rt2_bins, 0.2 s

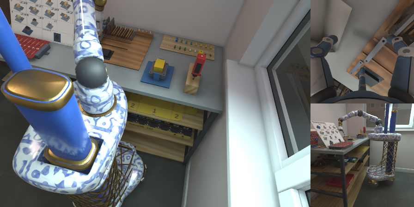R 638 279 938, -2 29 -96, 4 -96 -29, 126, tips 0 -71 147, 62 35 147, -62 36 147. Base. Camera -395 -291 1628, 62 6 -78, 22 -97 10

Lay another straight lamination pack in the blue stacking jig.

0 128 128 127 128 128 128 28 128 128 128 128 128 128 128 128 128 128 128 128
